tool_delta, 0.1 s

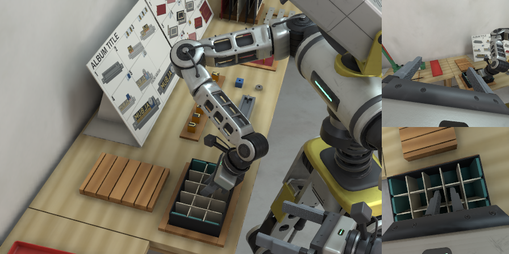R 80 1011 901, -47 87 14, 28 -1 96, 24. L 174 695 542, -86 14 49, 51 28 81, 110. Base. Camera 1051, 2 66 75, 100 -4 0

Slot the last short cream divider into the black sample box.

R504500492 L500500500 B500500500
